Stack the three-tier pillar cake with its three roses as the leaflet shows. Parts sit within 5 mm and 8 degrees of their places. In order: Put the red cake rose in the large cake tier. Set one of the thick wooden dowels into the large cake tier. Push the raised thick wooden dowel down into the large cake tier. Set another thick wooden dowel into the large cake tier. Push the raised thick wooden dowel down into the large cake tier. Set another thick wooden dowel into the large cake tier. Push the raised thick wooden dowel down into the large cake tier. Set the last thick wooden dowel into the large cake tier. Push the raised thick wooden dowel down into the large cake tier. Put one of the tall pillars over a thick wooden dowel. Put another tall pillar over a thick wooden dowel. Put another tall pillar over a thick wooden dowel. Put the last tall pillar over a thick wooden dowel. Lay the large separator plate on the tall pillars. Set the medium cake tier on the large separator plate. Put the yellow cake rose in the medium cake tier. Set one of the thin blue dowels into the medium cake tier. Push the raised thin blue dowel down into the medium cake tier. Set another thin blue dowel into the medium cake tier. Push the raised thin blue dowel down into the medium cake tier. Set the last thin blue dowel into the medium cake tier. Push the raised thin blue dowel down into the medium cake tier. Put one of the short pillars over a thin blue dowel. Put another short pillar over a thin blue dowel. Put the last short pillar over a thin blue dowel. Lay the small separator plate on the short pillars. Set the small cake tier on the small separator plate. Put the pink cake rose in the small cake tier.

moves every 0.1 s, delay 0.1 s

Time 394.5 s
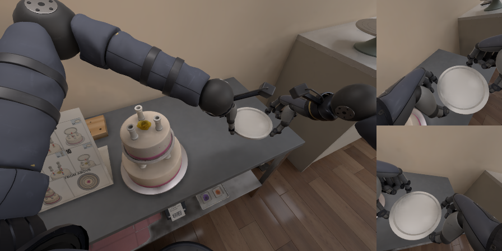C549 R565602341468595503507500600043t513507624i514585625m506544570r490541562l479539557e627581254 L535602343532595498493500400043t512493625i513414625m506456571r490460563l479460557e443530329 E515549

R498478499e500479500 L502478499e500479500
R498478499e500480501 L502478499e500480500
R498480499e499481501 L502480499e500481500
R497480500e499481501 L502480499e500481500
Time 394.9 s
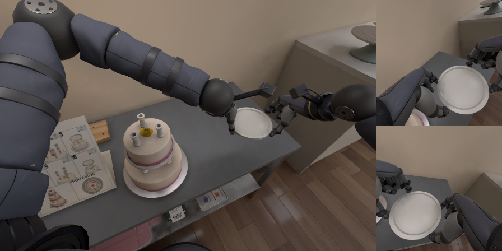C549 R565602341468595502507500600043t513507624i514585625m506544570r490541562l479539557e627581254 L535602343532595498493500400043t512493625i513414625m506456571r490460563l479460557e443530329 E515549

R497480500e499481500 L501480499e500481500
R497479500e499480500 L501479499e500480500
R498477499e500479500 L502478499e501478500
R498478499e500479500 L502478499e501479500
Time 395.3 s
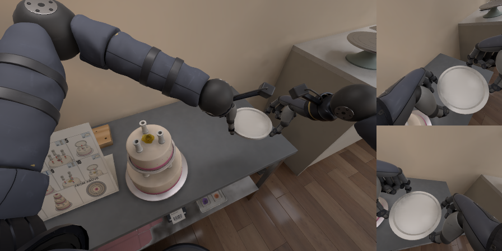C549 R565602341468595502507500600043t513507624i514585625m506544570r490541562l479539557e626581254 L535602343532595498493500400043t512493625i513414625m506456571r490460563l479460557e442530329 E515549

R498481499e500480500 L502481500e501480500
R497486500e499483499 L502486500e502484501
R497492500e499490499 L502492500e502490501
hold
